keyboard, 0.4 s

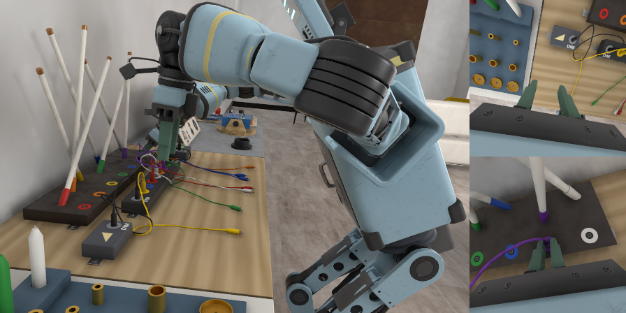R -310 367 1227, -61 79 4, 7 0 100, 12. L -113 177 630, -9 100 0, 7 1 100, 41. Base. Camera 421, 2 27 96, 100 -9 0

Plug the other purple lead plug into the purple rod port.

R> d1 z11
